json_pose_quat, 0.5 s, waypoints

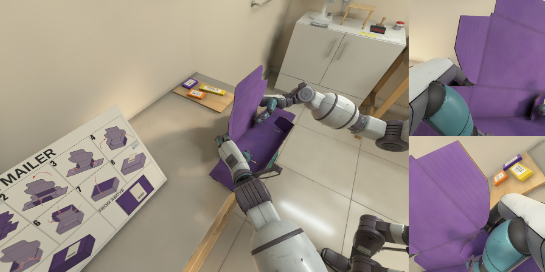R 761 -66 840, 3 95 -31, 100 -5 -5, 20, tips 22 37 154, 30 78 154, 6 78 155. L 747 113 832, 19 -80 -58, -94 3 -35, 73, tips 27 -14 153, 30 -108 155, 6 -107 154. Base. Camera 581 588 1416, 38 -56 -74, -82 -58 2
{"right": {"position": [0.761, -0.066, 0.840], "rotation": [0.418, -0.597, -0.547, -0.412], "gripper": 0.020, "thumb": [0.022, 0.037, 0.154], "index": [0.030, 0.078, 0.154], "middle": [0.006, 0.078, 0.155]}, "left": {"position": [0.747, 0.113, 0.832], "rotation": [0.199, 0.560, -0.689, 0.415], "gripper": 0.073, "thumb": [0.027, -0.014, 0.153], "index": [0.030, -0.108, 0.155], "middle": [0.006, -0.107, 0.154]}, "base": [0.000, 0.000, 0.000]}

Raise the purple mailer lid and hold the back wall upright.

{"right": {"position": [0.740, -0.148, 0.843], "rotation": [0.341, -0.640, -0.603, -0.334], "gripper": 0.027, "thumb": [0.022, 0.034, 0.153], "index": [0.030, 0.081, 0.154], "middle": [0.006, 0.081, 0.155]}, "left": {"position": [0.745, 0.111, 0.821], "rotation": [0.188, 0.557, -0.695, 0.413], "gripper": 0.055, "thumb": [0.022, -0.024, 0.153], "index": [0.030, -0.098, 0.154], "middle": [0.006, -0.100, 0.153]}}
